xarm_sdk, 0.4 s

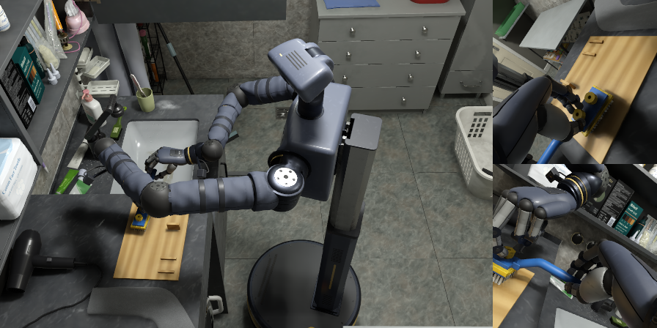R 535 145 1096, 57 32 -76, 75 18 64, 11, tips 15 33 125, 21 59 125, 4 59 125, -13 58 122, -28 56 110. L 522 267 1088, 0 0 -100, 95 -30 0, 14, tips 15 -33 124, 24 -61 125, 6 -62 125, -11 -43 56, -22 -42 51. Base. Camera -105 979 2323, 22 -60 -77, -95 -30 -3
right.set_servo_cartesian([534.9, 145.3, 1095.8, 139.7, -8.1, 110.2])
right.set_gripper_position(94)
right.move_thumb(15.0, 33.4, 124.8)
right.move_index(21.4, 58.7, 125.4)
right.move_middle(3.5, 59.5, 125.1)
right.move_ring(-12.9, 57.6, 122.2)
right.move_little(-28.0, 56.4, 109.6)
left.set_servo_cartesian([521.9, 267.4, 1087.9, 179.9, 0.1, 72.3])
left.set_gripper_position(120)
left.move_thumb(15.5, -32.8, 123.7)
left.move_index(24.1, -60.7, 125.2)
left.move_middle(5.5, -62.0, 125.3)
left.move_ring(-10.5, -43.1, 55.8)
left.move_little(-22.0, -41.8, 51.1)
base.move(0.0, 0.0, 0.0)

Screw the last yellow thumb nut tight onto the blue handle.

right.set_servo_cartesian([534.9, 145.7, 1095.5, 139.7, -8.0, 110.2])
right.set_gripper_position(0)
right.move_thumb(16.4, 52.6, 118.0)
right.move_index(20.0, 45.2, 120.3)
right.move_middle(3.6, 57.5, 124.2)
right.move_ring(-12.5, 54.5, 121.1)
right.move_little(-27.9, 56.4, 109.6)
left.set_servo_cartesian([522.2, 266.9, 1090.0, 179.9, 0.1, 80.7])
left.set_gripper_position(167)
left.move_thumb(15.5, -30.8, 123.7)
left.move_index(24.4, -63.7, 125.1)
left.move_middle(5.5, -64.1, 125.3)
left.move_ring(-10.7, -43.5, 55.5)
left.move_little(-21.5, -41.8, 51.2)
base.move(0.0, -0.1, 0.0)
